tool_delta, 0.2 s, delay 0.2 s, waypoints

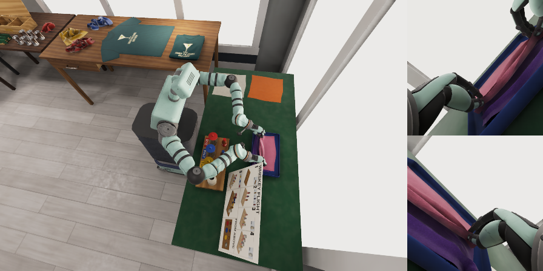R 288 1096 397, 41 91 -12, 86 -42 -27, 0, tips 13 37 103, 18 48 105, 3 48 104. L 314 1095 590, 40 91 -13, -87 42 27, 0, tips 14 -34 104, 18 -45 105, 3 -40 105. Base. Camera 1129, -5 87 49, 100 6 0

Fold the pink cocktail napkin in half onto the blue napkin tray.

R500501500500500499521t500485502i500508501m500507502 L500500500501499500521t498512500i499490501m500484500 B501500500
